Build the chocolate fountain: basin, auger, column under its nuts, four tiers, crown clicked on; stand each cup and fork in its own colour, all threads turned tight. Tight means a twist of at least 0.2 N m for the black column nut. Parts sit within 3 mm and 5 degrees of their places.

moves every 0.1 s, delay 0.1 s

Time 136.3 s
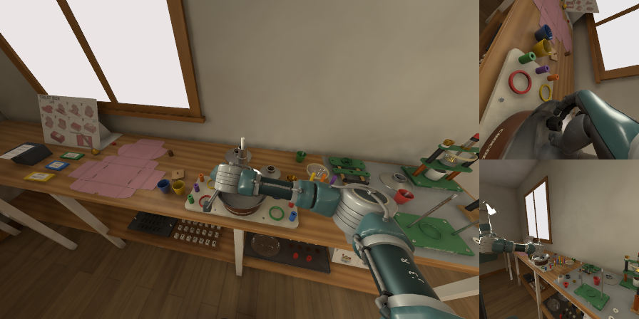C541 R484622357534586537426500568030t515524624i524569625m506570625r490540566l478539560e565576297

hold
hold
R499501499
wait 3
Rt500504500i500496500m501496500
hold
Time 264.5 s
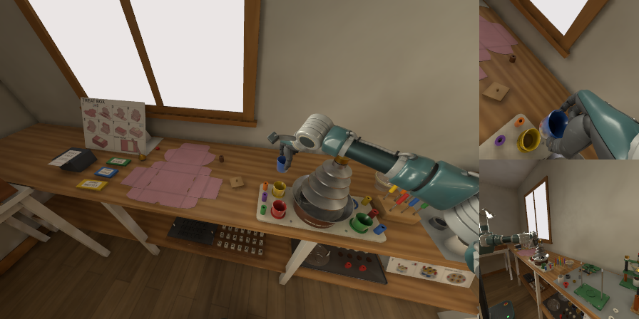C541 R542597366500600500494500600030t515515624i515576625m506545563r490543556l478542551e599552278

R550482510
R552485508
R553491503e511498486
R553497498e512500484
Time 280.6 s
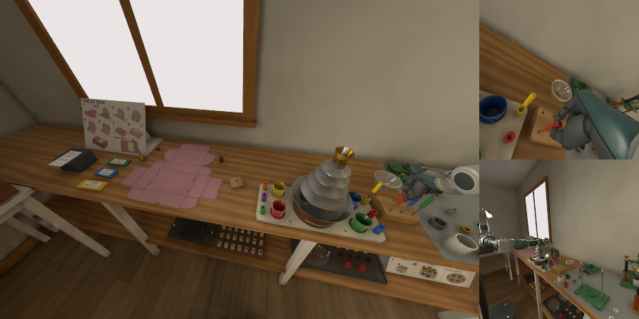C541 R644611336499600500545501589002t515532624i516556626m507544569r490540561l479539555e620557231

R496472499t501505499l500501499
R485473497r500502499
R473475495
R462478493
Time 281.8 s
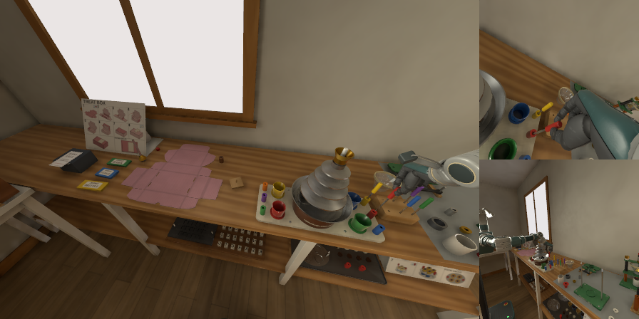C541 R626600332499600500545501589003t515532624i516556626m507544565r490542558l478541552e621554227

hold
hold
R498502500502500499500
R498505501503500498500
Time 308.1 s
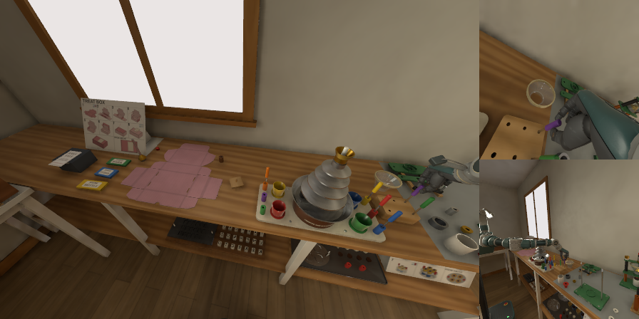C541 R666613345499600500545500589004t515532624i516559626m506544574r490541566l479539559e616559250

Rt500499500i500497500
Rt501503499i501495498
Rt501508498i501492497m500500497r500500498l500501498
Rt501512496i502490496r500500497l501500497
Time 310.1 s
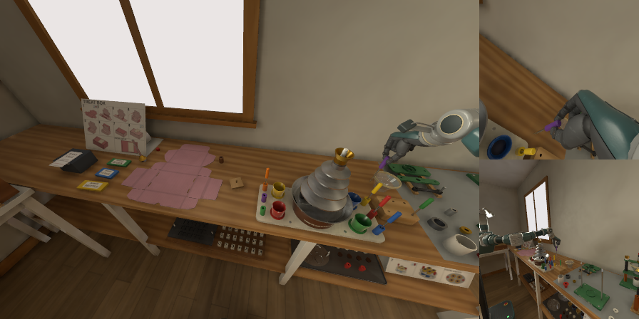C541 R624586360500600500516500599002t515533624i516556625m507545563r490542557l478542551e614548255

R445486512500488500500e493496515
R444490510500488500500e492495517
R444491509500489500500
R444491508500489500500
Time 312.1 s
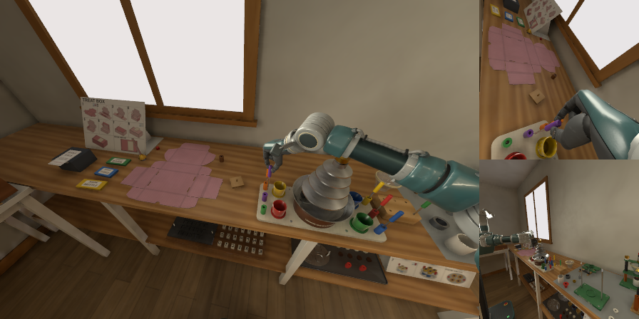C541 R524595352500600499446501584002t515533624i516556625m507545562r490543556l478542551e600551278

R499503499
R499503499
hold
R499500500
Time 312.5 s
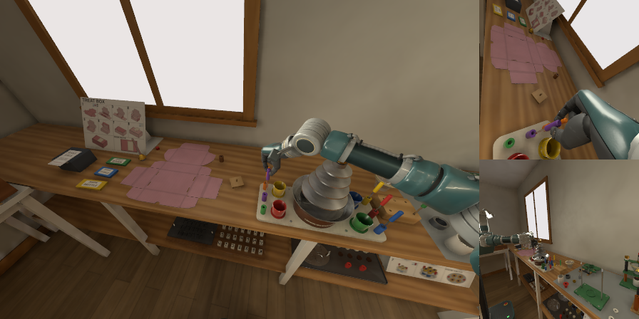C541 R523598352500600499445501584002t515533624i516556625m507545562r490543556l478542551e599552278

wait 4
R499500499
hold
hold
R499505500501500501500
R500511500501500502500
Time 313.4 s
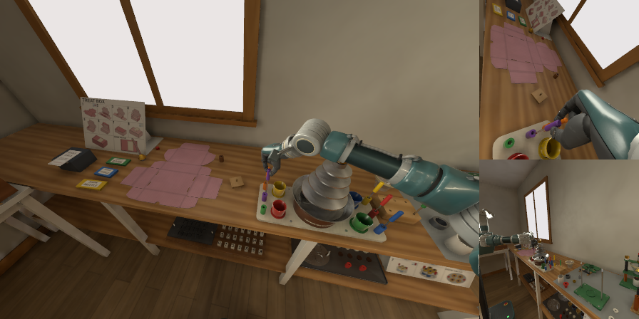C541 R524599353500600500445500584002t515533624i516556625m507545562r490543556l478542551e600553278

R500513499
R499513499
R498515499501500500500
R498518499
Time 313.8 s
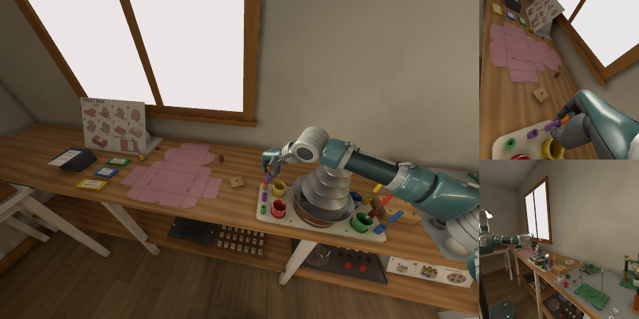C541 R524604353498600500445499584002t515533624i516556625m507545562r490543556l478542551e600556277

R499519499e500507499
R499518499e499506500
R499511500
R499505499
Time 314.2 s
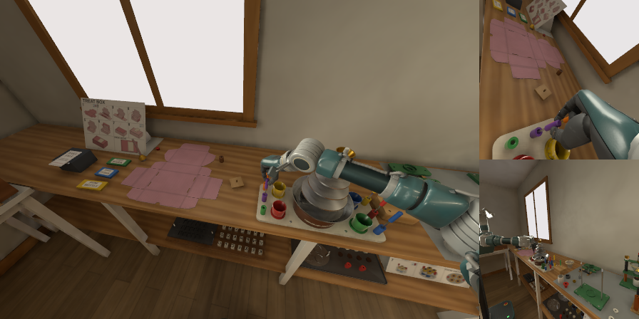C541 R524612353498600501445498584002t515534624i516556625m507545562r490543556l478542551e600560277

hold
R499501499
Rt500508498i501492498
Rt500503499i500497499
Rt500499500i500501500
Rt500498500
Ri500502500
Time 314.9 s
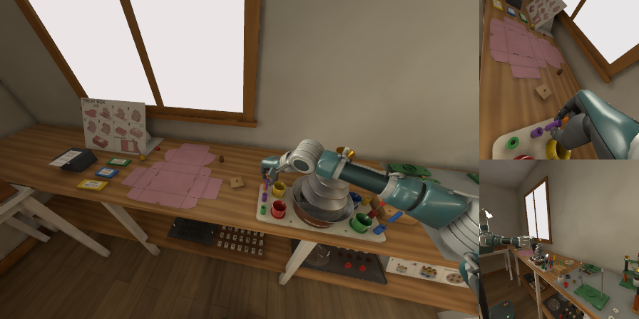C541 R524612353498600501445498584003t515533624i516557625m507545562r490543556l478542551e600560277

Rt501498500i500502500
Rt500494500i499508500m500500502r500499501l500499501
Rt500491500i499511500r500500503l500500503
Rt500494500m500499507r500499504l500499504
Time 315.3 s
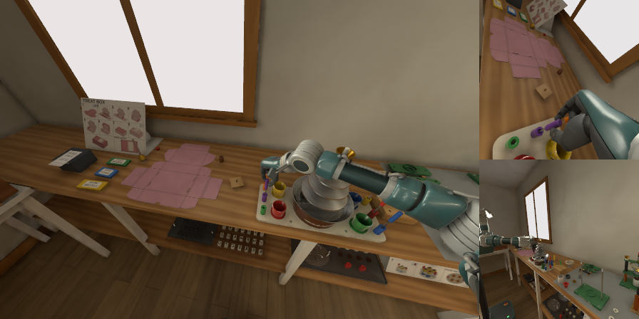C541 R524613353498600501445498584008t515530624i516561625m507545563r490543556l478542551e600560277

Rm500497506r501497504l501498506
Ri500502500m500499507r501497504
Rm500500505r500498504l500500502
R499498499r500500502l500500502
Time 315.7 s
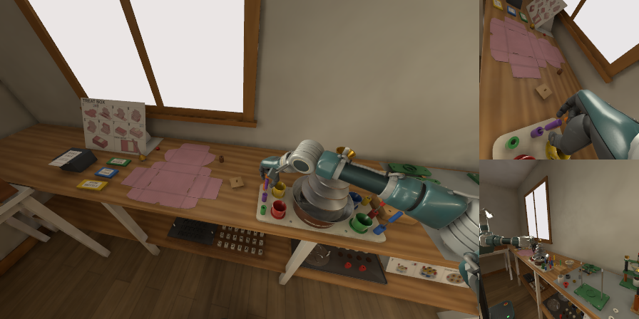C541 R524613353498600501445498584018t515524624i515570625m507543570r490540562l478539557e600560277

R499489499m500500502r500500502
R501479500
R511473506500502500500r500500502
R523473512500503500500r500501501
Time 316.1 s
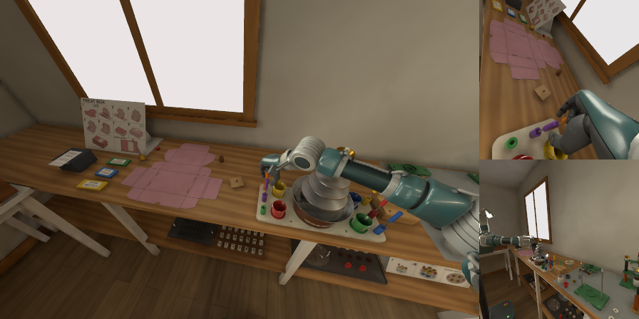C541 R524609353498600501445498584018t515524624i515571625m507543574r490539564l478539559e600558277

R535474518499504500500r500501501
R541475520499505500500
R543477521500505499500
R544478520500505499500
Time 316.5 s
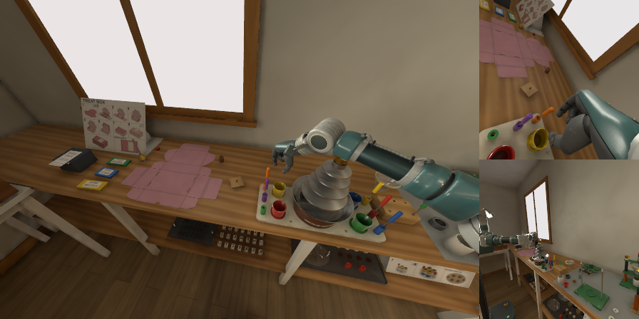C541 R537598359498600500450499587018t515524624i515571625m507543574r490540566l478539559e603554274

R545481519500505499500
R547483517500506500500
R550487512500505500500
R552490507500505500500
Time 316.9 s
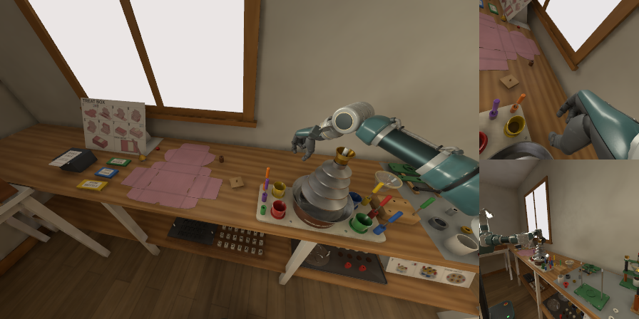C541 R556590367498600500456499590018t515524624i515571625m507543574r490540566l478539559e604552272

R552495499500505499500
R551498492500506499500
R551501486500506499500
R551503482500505500500
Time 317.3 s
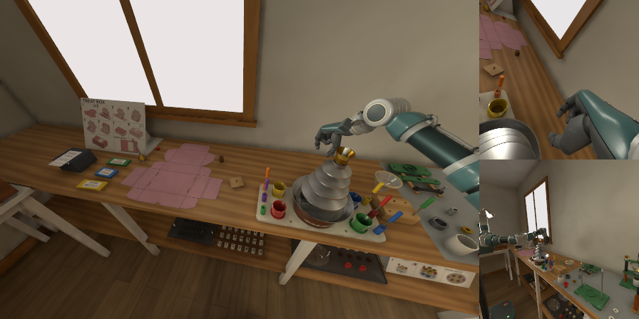C541 R578588368498600500463499593018t515524624i515571625m507543574r490540566l478539559e608552267

R549504479500505500500
R548505478500505499500e514495475
R548505478500505499500e512494475
R548505477500505500500e510499477
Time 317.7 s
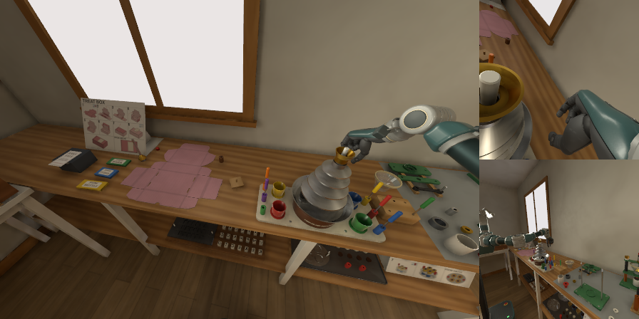C541 R599590360498600500470499595018t515524624i515571625m507543574r490540566l478539559e613553257

R547507477500506500500e508504479
R547507477500506499500
R547506476499505499500
R547506476499505500500
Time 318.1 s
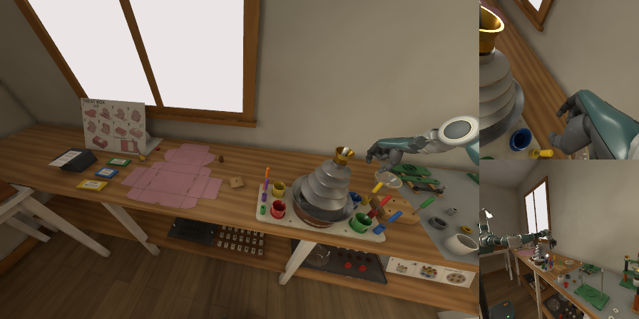C541 R619592352498600500478499598018t515524624i515571625m507543574r490540566l478539559e617553247

R547507477500505500500
R548508477500505499500
R548507476500505499500
R547506476500506499500e502499497
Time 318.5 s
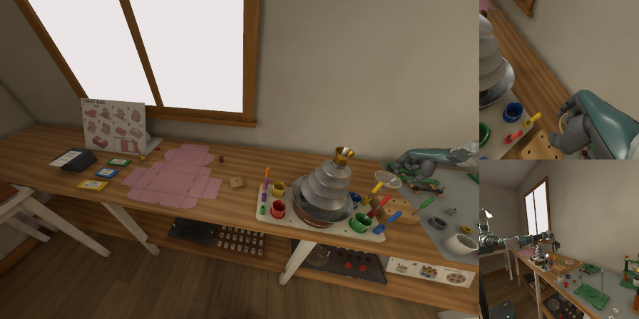C541 R642596341498600500485500599018t515524624i515571625m507543574r490540566l478539559e619555241

R546506477500506500500
R543507479500505500500
R529514485
R513519492499502499500
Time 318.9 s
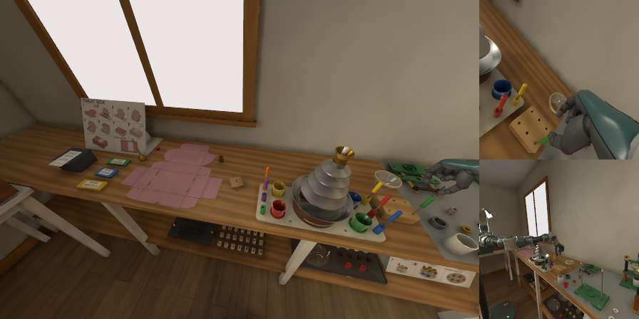C541 R659598333498600500492500600018t515524624i515571625m507543574r490540566l478539559e619555241

R503513497
hold
R498499499
hold
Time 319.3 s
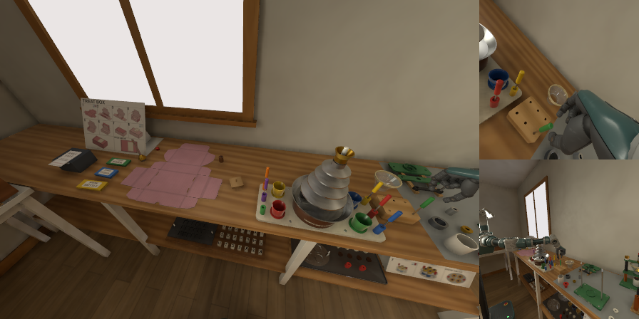C541 R663604331499600499494501600018t515524624i515571625m507543574r490540566l478539559e618557242

hold
hold
hold
R498498499
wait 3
R498507500t500504500i500495500
R498514500501500500500
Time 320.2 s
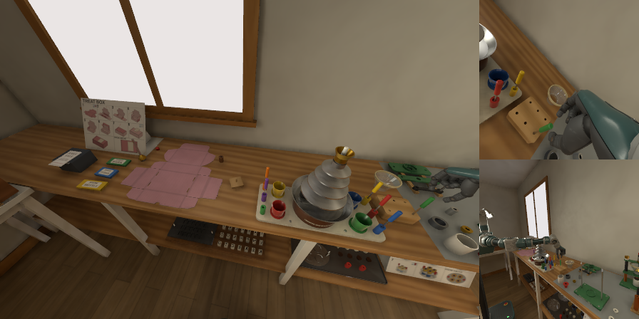C541 R663604331499600499494501600018t515524624i515570625m507543574r490540566l478539559e618557242

R499519500i500495500
R499518499t500503501i500495500
R498514499t500503501i500495500
R497508499t500504500i500494500
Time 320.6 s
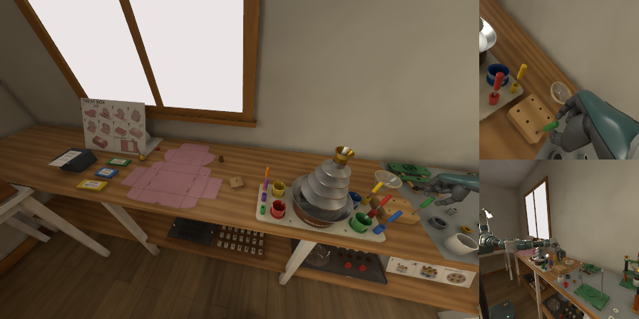C541 R663612332499600500494500600010t515528625i515564626m507543574r490540566l478539559e618559242

R497503499t500505500i501494500
R498500499t500506500i501494500
Rt500505500i501494500
Rt500502499i500497499
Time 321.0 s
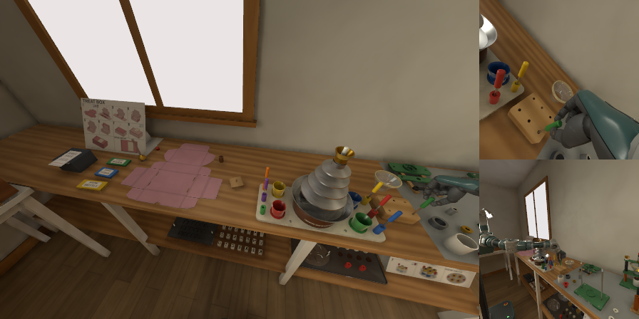C541 R663613332499600500494500600003t515533625i516558626m507543574r490540566l478539559e618560242

Rt500506498i501493497m500500499r500500499
Rt501511496i502490495m500500497r500500497l501500497
Rt501513496i502489496
Rm500500497r500500497
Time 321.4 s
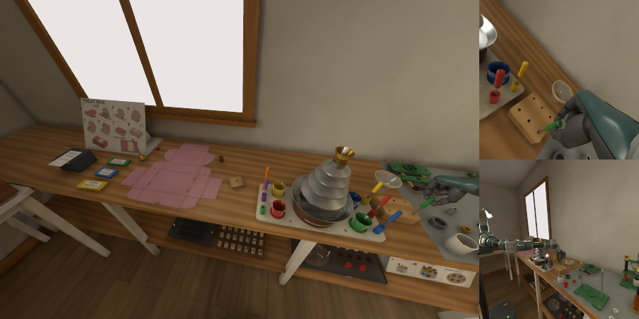C541 R663613332499600500494500600001t515534624i516557625m507543572r490540564l479539558e618560242

R498497499m500500497r500500497l501501498
R498488499i502488496m500500497l501501498
R498477498m500500497r500500497l500500498
R496469497500499500500m500500497l500500498
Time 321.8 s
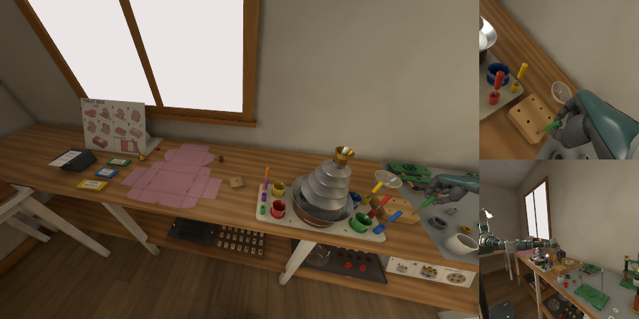C541 R663611332499600500494500600001t515534624i516557625m507543568r491540561l479540555e618560242

R491466495500498500500m500500497r499500497l500500498
R478467487500495500500e505487477
R465470478500493500500t502511497i501489496m500501497r500501498l500501498
R456472472500491500500
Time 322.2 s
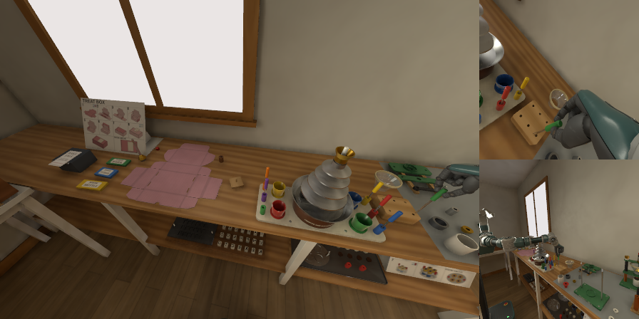C541 R657598328499600500489500599001t515534624i517556625m507543565r490540558l479540553e619555237

R454474472500490500500
R452475473500490500500m500501499r499501499l500501499
R451476475499490501500
R449478477499489501500
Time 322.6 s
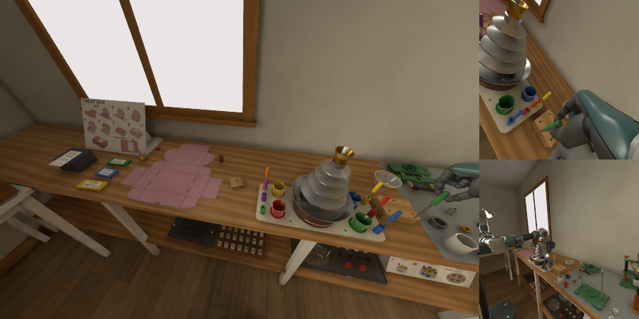C541 R639587318500600500476500597002t515534624i516556625m507545563r490541556l478542551e621552220

R447481481500489501500r500502499
R444486489500488501500
R442490496500488501500
R441494502500488500500
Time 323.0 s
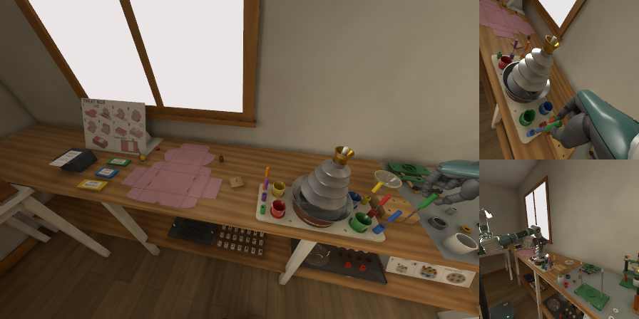C541 R618580312499600500461500592002t515534624i516556625m507545563r490543556l478542551e621551212

R441496504500488500500
R441498505500488501500
R441500506500489501500
R441502507500489500500
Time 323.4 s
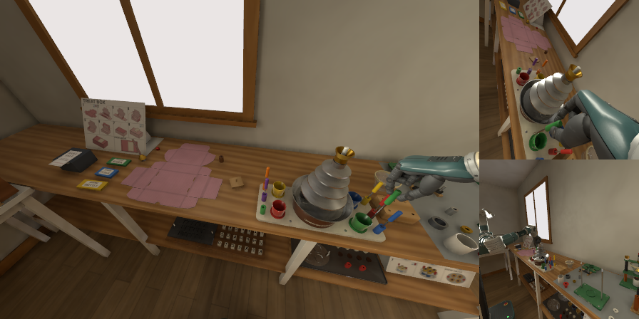C541 R594579313499600500446500584002t515534624i516556625m507545563r490543555l478542551e621552215

R441503507500488500500
R442504509500488500500
R443506511500488501500
R444508514500489501500e496496539
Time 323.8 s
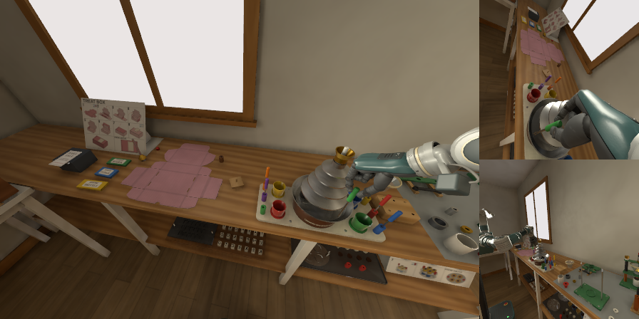C541 R571581317500600500433500574002t515534624i516556625m507545563r490543555l478542551e621553227

R445510517500489500500e493495542
R447511520500489500500e489498547
R447513521500489500500e486504547
R448513521501489500500e482506547
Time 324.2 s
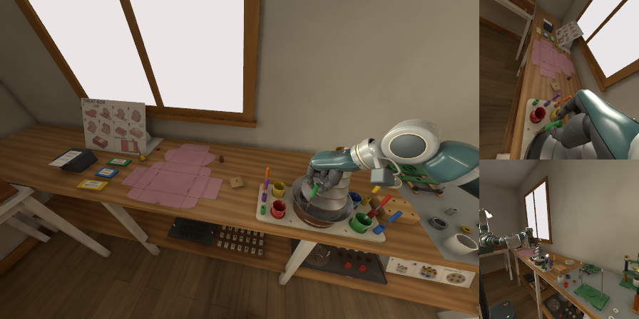C541 R549586325500600499422501563002t515534624i516556625m507545563r490543555l478542551e618552245

R448513521501489500500e478506548
R448515521500489500500e476507545
R451514520500490500500e474508542
R463516514501493501500e480509528
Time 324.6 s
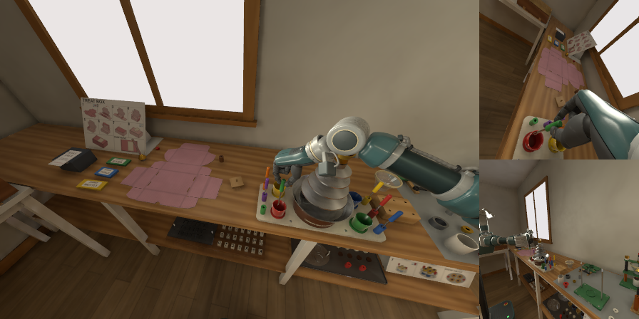C541 R528592333500600499413501550002t515534624i516556625m507545563r490543555l478542551e609555265

R478519507501496500500e488511515
R492513503501498500500e496506505
R497508500
R499502500
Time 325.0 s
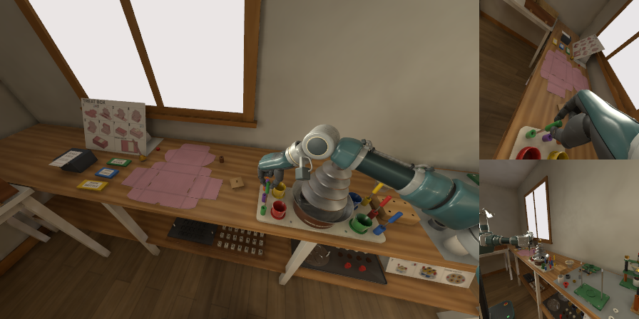C541 R520598337500600499410501544002t515534624i516556625m507545563r490543555l478542551e603557274

R498502499
hold
hold
hold
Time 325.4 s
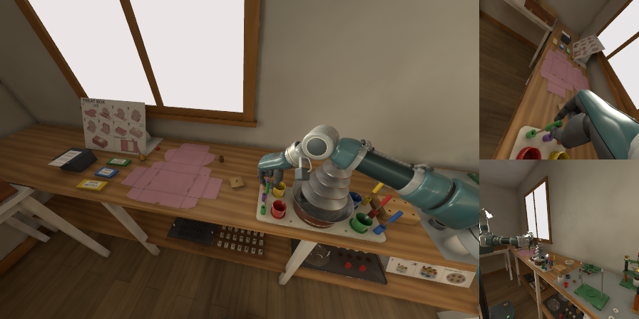C541 R520599337500600499410500545002t515534624i516556625m507545563r490543555l478542551e603558274

hold
hold
R500500499
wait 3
R498503499502500501500
R497507499504500503500
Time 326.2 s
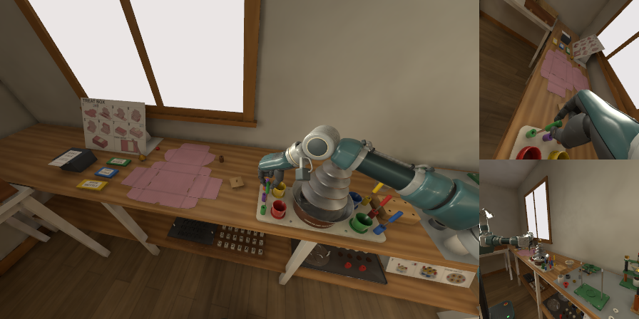C541 R520599337500600499411500545002t515534624i516556625m507545563r490543555l478542551e603558273

R498510498
R499512499
R499517499
R498520500
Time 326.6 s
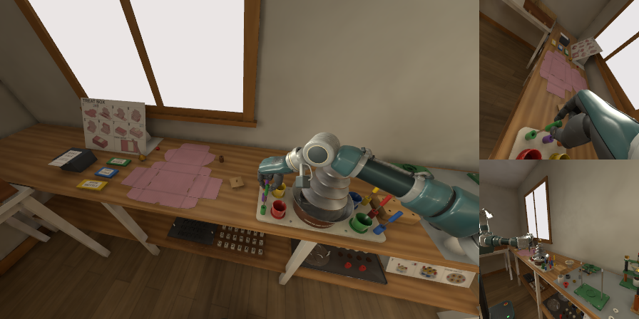C541 R520603337497600503411496545002t515534624i516556625m507545563r490543555l478542551e604561272

R498521499
R499520499
R499513499
hold
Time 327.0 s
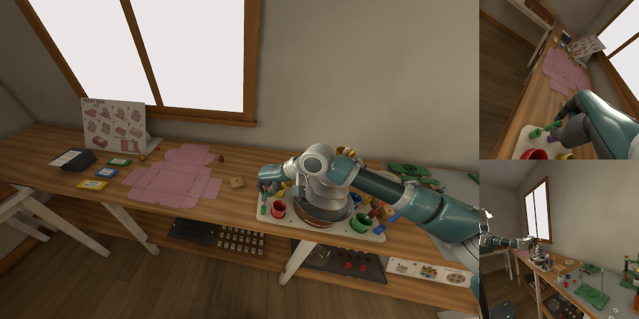C541 R520611337497600503411496545002t515534624i516556625m507545563r490543555l478542551e604565271

R499501499
hold
Rt501509497i501492497
Rt500503499i500497499
Rt500499500i500501500
Rt500499500i500501500
Rt500498500i500502500
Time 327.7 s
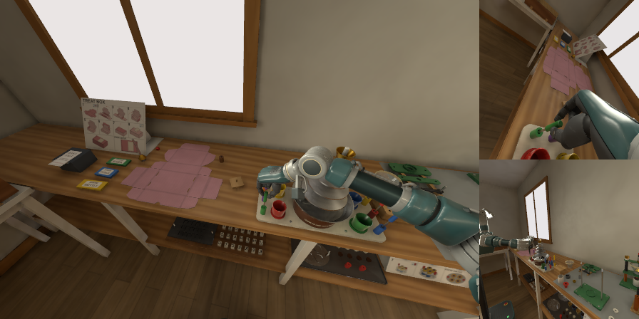C541 R520612337497600503411496545004t515532624i516558626m507545563r490543555l478542551e604565271

Rt500498500i499502500
Rt500494500i499507500m500500502r500499501l500499501
Rt500490500i499512500m500501504r500499502
Rt500486500i499516500m500499505r500499505l501498505
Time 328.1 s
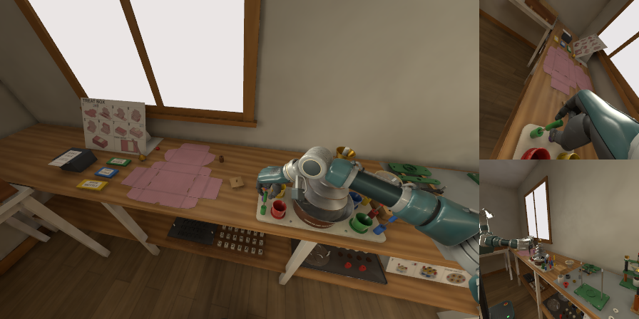C541 R520613337498600503411497545014t515526624i515565626m507545565r490542556l478541551e604566271

Rt500486500i500515500m499498507r500499504l501499504
Rt500491500i500510500r500499506l501499506
Rm500499505r500499505
Rm500500503r500499505l500499504
